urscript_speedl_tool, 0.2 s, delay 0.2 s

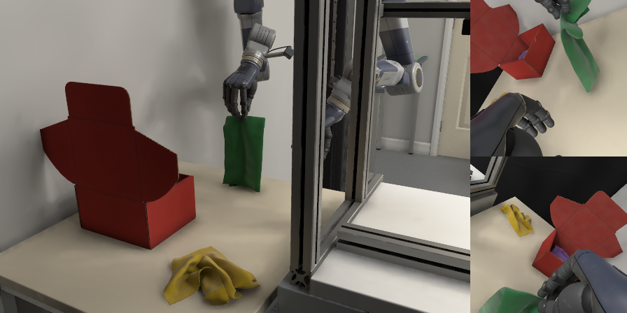R 14 331 1255, -7 99 -12, -50 -14 -85, 0, tips 12 36 125, 21 51 126, 3 51 127, -12 47 122, -27 49 110. L 188 417 1150, 0 100 0, 98 0 21, 40, tips 15 -19 124, 21 -74 125, 4 -74 126, -12 -75 122, -28 -76 109. Base. Camera 549, -1 34 94, 100 3 0

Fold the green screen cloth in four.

speedl(in_tool([0.001, 0.057, 0.035, 0.00, 0.00, 0.00]), a=5) # right
rq_move(255) # right
set_thumb([0.000, 0.000, 0.000]) # right
set_index([0.000, 0.000, 0.000]) # right
set_middle([0.000, 0.000, 0.000]) # right
set_ring([0.000, 0.000, 0.000]) # right
set_little([0.000, 0.000, 0.000]) # right
speedl(in_tool([0.000, 0.000, 0.000, 0.00, 0.00, 0.00]), a=5) # left
rq_move(149) # left
set_thumb([0.000, 0.000, 0.000]) # left
set_index([0.000, 0.000, 0.000]) # left
set_middle([0.000, 0.000, 0.000]) # left
set_ring([0.000, 0.000, 0.000]) # left
set_little([0.000, 0.000, 0.000]) # left
set_base([0.000, 0.000, 0.00])
